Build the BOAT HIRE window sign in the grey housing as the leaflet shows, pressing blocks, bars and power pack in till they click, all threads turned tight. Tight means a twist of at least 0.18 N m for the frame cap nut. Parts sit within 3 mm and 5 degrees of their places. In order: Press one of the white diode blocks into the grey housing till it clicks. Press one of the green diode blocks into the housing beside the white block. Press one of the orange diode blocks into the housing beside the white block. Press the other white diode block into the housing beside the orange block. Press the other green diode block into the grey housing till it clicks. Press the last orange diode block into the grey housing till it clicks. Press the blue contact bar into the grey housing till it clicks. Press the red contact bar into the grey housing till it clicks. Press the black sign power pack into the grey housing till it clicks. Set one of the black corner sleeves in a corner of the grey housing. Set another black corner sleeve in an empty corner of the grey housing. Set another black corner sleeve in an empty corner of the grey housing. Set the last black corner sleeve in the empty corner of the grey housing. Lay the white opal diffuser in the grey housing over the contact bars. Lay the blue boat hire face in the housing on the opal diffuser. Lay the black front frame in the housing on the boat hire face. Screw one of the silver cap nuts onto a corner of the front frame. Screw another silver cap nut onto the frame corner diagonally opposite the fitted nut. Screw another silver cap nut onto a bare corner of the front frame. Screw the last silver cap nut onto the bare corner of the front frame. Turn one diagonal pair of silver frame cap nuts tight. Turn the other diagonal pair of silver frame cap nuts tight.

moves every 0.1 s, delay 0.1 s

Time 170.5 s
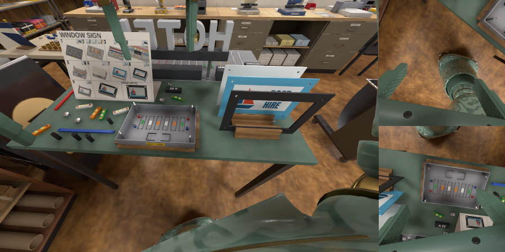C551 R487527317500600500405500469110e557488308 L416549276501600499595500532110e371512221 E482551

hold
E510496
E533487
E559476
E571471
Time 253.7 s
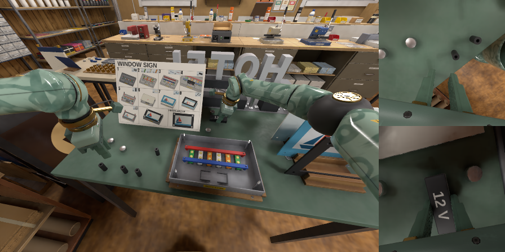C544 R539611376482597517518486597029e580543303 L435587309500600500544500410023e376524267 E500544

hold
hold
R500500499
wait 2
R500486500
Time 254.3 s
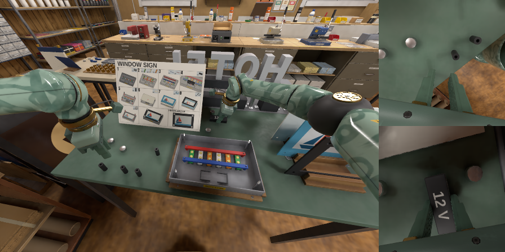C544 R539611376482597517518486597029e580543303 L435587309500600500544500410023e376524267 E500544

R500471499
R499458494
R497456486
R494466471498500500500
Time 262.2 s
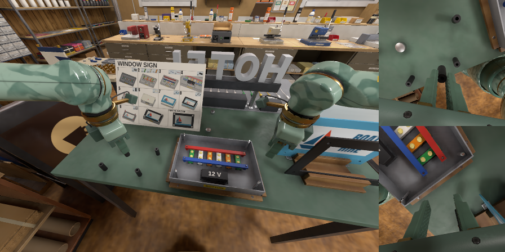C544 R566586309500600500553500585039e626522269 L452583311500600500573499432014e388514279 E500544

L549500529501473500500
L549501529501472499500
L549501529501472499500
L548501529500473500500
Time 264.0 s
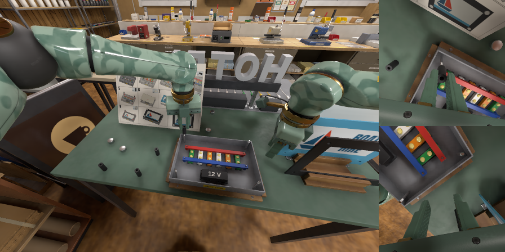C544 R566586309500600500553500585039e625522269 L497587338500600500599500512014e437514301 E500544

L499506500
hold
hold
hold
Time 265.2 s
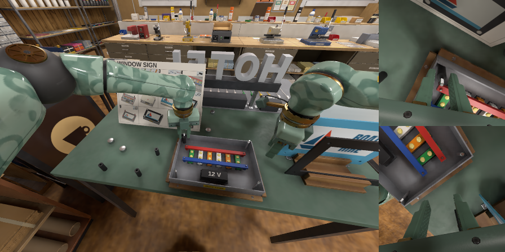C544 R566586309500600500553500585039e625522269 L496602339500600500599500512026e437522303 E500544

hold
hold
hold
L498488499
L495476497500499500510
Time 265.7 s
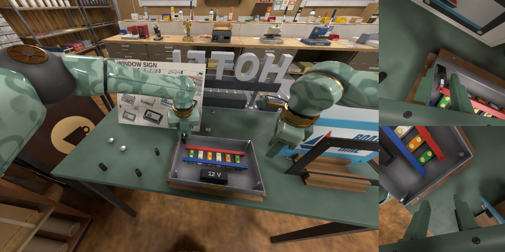C544 R566586309500600500553500585039e625522269 L496601339500600500599500512026e437523303 E500544

L486472491500496500500
L474476485500493500500
L463485480500490500500e464475485
L457494476499487500500e461481484
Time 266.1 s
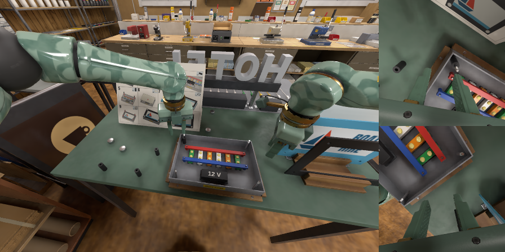C544 R566586309500600500553500585039e625522269 L488591334500600501598500519036e430515300 E500544

L459501476499487500500e462490485
L465506480499489500500e470494487
L476512486499493500500e481499492
L486515491e490505498
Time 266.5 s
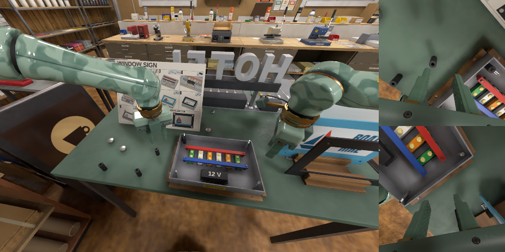C544 R566586309500600500553500585039e626522269 L472592326500600500593500536036e414509294 E500544

L493511496e496506501
Le498504501
hold
L500499499
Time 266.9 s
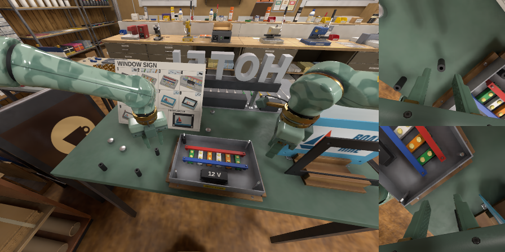C544 R566586309500600500553500585039e625522269 L469596324500600500593500537036e411510293 E500544

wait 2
L500509500500499500500
L499518500
L499521501
L499517501501500500500
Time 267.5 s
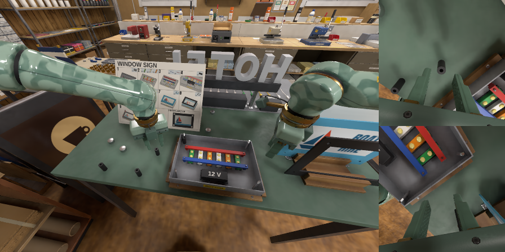C544 R566586309500600500553500585039e625522269 L469600324500600500593500537036e411513294 E500544

L499510500
hold
L500500499
L500499499500500500464
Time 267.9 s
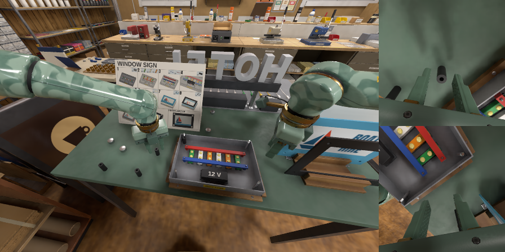C544 R566586309500600500553500585039e625522269 L469605325500600500593500537036e411515295 E500544

hold
hold
hold
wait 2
L500487500
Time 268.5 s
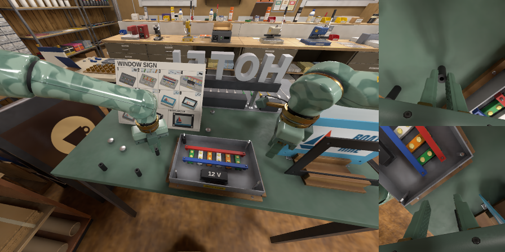C544 R566586309500600500553500585039e625522269 L469605325500600500593500537014e411515295 E500544

L500472500
L502460498
L505455494
L514462483
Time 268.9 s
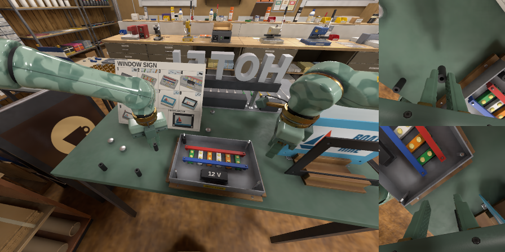C544 R566586309500600500553500585039e625522269 L469594324500600501593500537014e410510292 E500544

L524473472
L531486464
L533495462
L530501465
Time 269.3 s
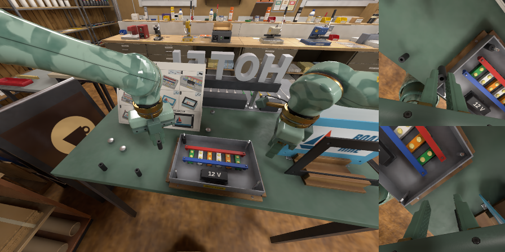C544 R566586309500600500553500585039e625522269 L478582314500600501593500538014e416499289 E500544

L525504471499501499500
L517510479
L511513487
L506509493
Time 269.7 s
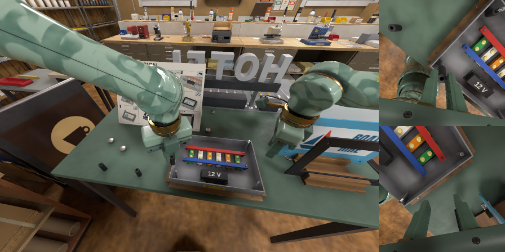C544 R566586309500600500553500585039e625522269 L489584301500600500593500537014e425496290 E500544

hold
hold
hold
hold
hold
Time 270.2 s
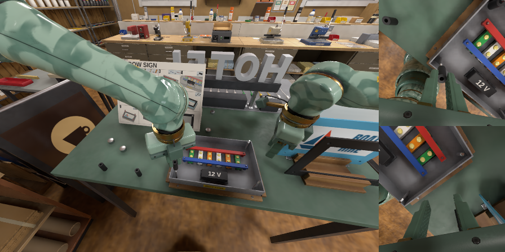C544 R566586309500600500553500585039e625522269 L490587300500600500593500537014e427497291 E500544

hold
L499503499
L499507499501500501500
L499508499
L499506499
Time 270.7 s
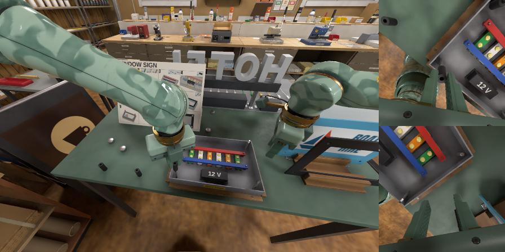C544 R566586309500600500553500585039e625522269 L490589299499600501593501537014e427497291 E500544

L500503499
L500501499
hold
hold
L500509500
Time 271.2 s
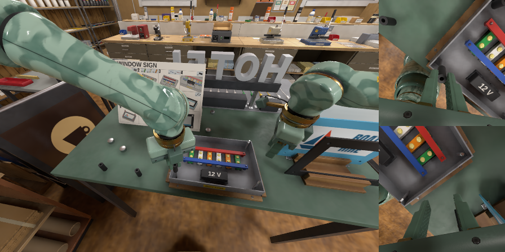C544 R566586309500600500553500585039e625522269 L490590299499600501593501537014e428498292 E500544

L500518500
L500522500
L500521499
L500517499
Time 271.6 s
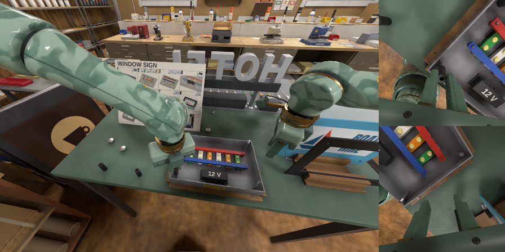C544 R566586309500600500553500585039e625522269 L490597299499600500593501537014e430502294 E500544

L500512499500500499512
L500506499
L500502500500500500500
L500500500
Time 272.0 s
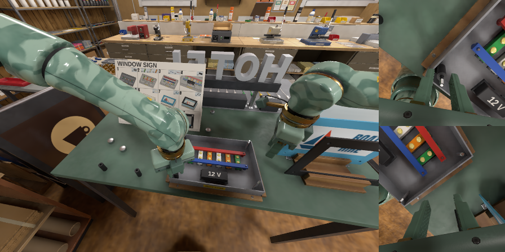C544 R566586309500600500553500585039e625522269 L490602299500600500593500537026e431505296 E500544

hold
hold
L499484500
L499468500
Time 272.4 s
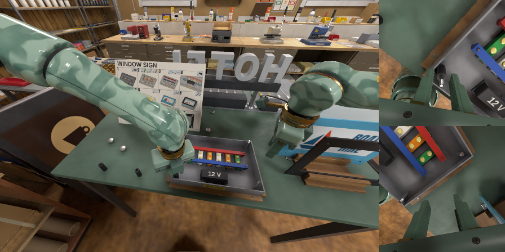C544 R566586309500600500553500585039e625522269 L490602299499600500593501537026e431505296 E500544

L499465499
L500472499
L500484500
hold
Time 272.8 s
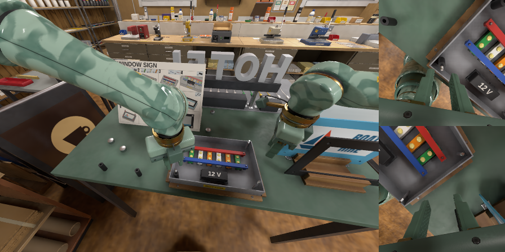C544 R566586309500600500553500585039e625522269 L490588299500600501593500537026e428498292 E500544

hold
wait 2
B500501499
B501509489
B503522472
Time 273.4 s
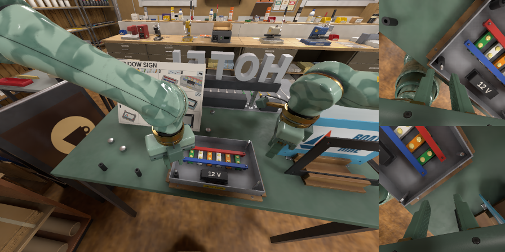C544 R566586309500600500553500585039e625522269 L490588299499600500593500537026e427497291 E500544

B506533458
B506535455
B505529464
B502515481
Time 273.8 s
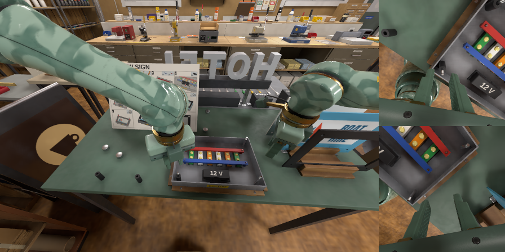C544 R566586309500600500553500585039e626522269 L490588299499600500593500537026e428497291 E500544

L502499499
hold
R501500499
hold
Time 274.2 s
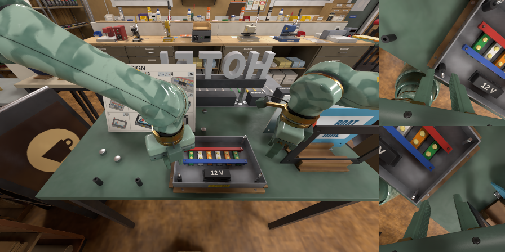C544 R566586309500600500553500585039e625522269 L490588299499600500593501537026e427497291 E500544

hold
hold
R483501499500502500497 L500485499
R464501499500504500500 L497470500
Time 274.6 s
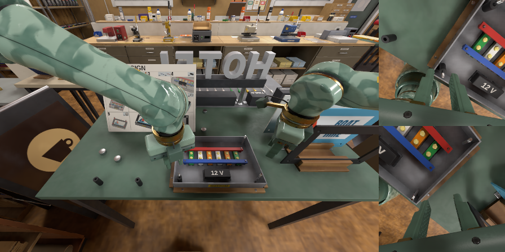C544 R566586309500600500553500585039e625522269 L490588299499600500593501537026e427497291 E500544

R450501498500505500500 L488463501500497500500
R445502496500505500500 L477464502500493500500
R448503494500506501500 L462476503500487500500
R451502493500507501500 L449489504500482500500e451505480
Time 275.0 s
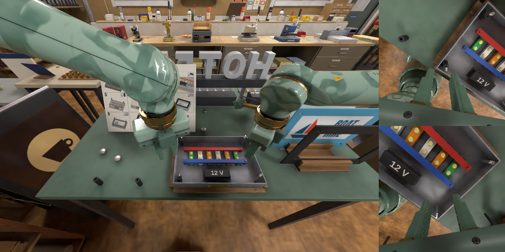C544 R547587308501600500559500581036e613521283 L485574300500600500591500541026e420490284 E500544

R448502492500508501500 L444497504500480500500e445517482
R443502491500509500500 L442500504500480501500e446521479
R442503490500508500500 L441501504500481501500e448527476
R442503489501508501500 L441501504500480501500e451530473
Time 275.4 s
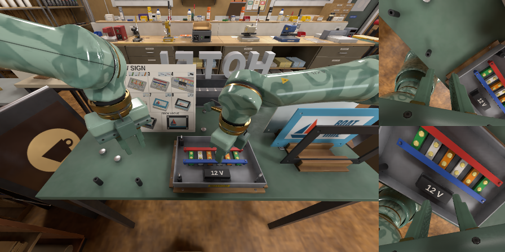C544 R524588305501600500568500573036e594521295 L462571302500600500576500565026e397496274 E500544

R442503488501508501500 L442501504500480501500e456532471
R441502488500507501500 L442501504500480501500e461534469
R441502489500507501500 L441501504500480501500e467532467
R442502489500508501500 L441501505500480501500e473533469
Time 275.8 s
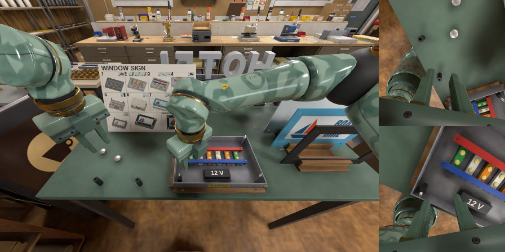C544 R499589300501600500576500565036e570523303 L437571304501600500554499584026e377510261 E500544

R442503489500508501500 L442500504500480501500e478531470
R443503489500507501500 L442500504500480501500e483529473
R448504491501507501500 L443500504500481501500e487528477
R456507492501507501500 L446501503500482502500
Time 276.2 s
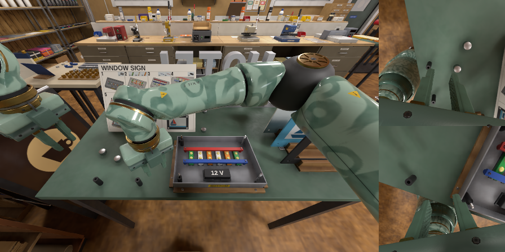C544 R473591295501600499583500556036e545526302 L412571306501600500528499596026e367523248 E500544

R470513495 L457501503499485502500
R483516498501502500500 L470500502500489501500
R492511500 L484500501500494501500
R498504500500500501500
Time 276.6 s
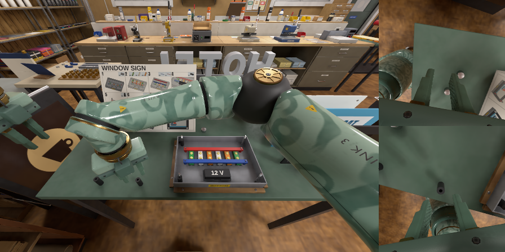C544 R459596292501600500587499550036e530530298 L394571307501600500507500600026e364531241 E500544

hold
hold
hold
hold
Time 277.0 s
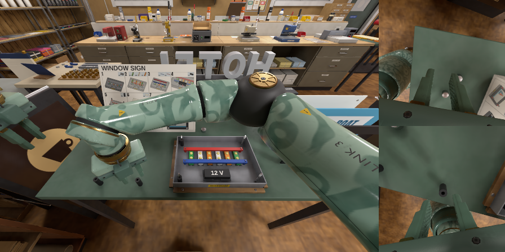C544 R459597292500600500587500550036e530531298 L392571307500600500505500600026e364531241 E500544

R500509502
R501518504
R501520503
R500517501
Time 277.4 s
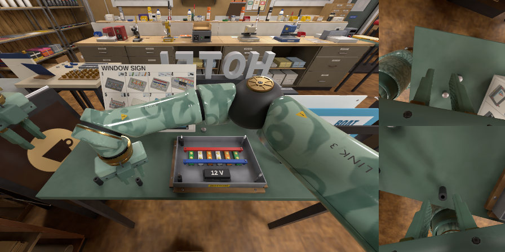C544 R459601293500600500586500550036e530534298 L392571307500600500505500600026e364531241 E500544

R500510499
hold
hold
R500499500500500500464
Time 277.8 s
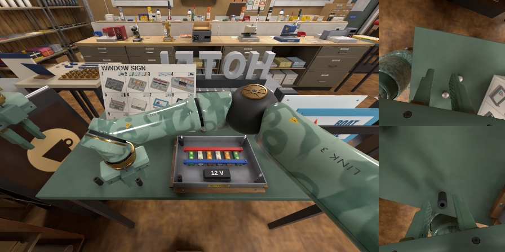C544 R459606294500600500587500550036e530537299 L392571307500600500505500600026e364531241 E500544

hold
hold
hold
hold
hold
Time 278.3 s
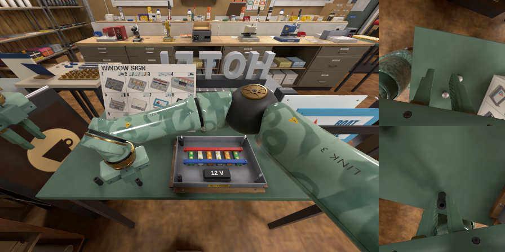C544 R459606294500600500587500550015e530536298 L392571307500600500505500600026e364531241 E500544

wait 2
R501485500
R501470500
R504458499
R511454499
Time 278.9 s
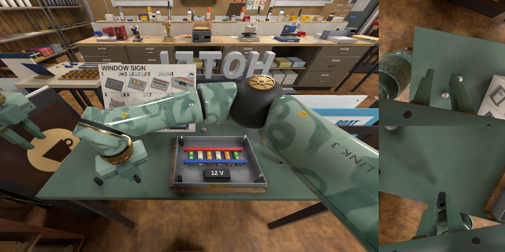C544 R459597294500600500587500550015e530532298 L392571307500600500505500600026e364531241 E500544

R527463499
R543477500
R553490500 L501499500
R557497501500500499500
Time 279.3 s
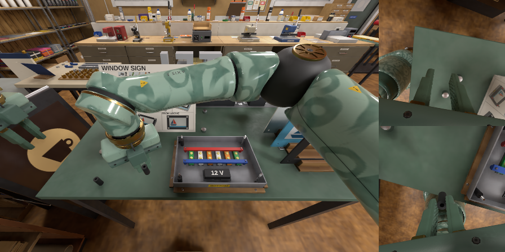C544 R472584294499600500587501550015e542522301 L392571307500600500505500600026e364531241 E500544

R557500500
R557501500
R558501500
R558501500
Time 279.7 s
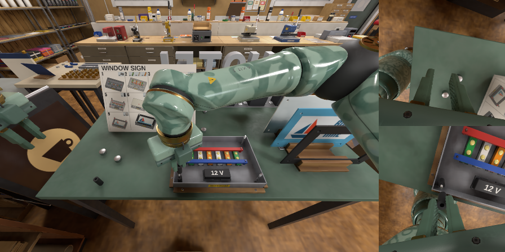C544 R497583294499600501586500550015e566520303 L392571307500600500505500600026e364531241 E500544

R558500500
R558500500
R558501500
R558501500
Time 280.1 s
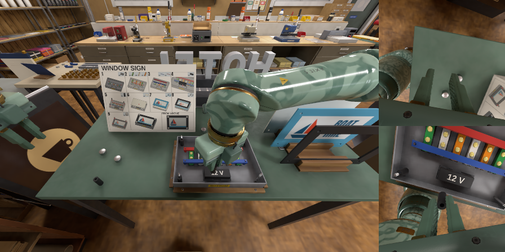C544 R522583295499600500586500550015e591520297 L392571307500600500505500600026e364531241 E500544

R557500500
R556501500
R551502500
R543505499
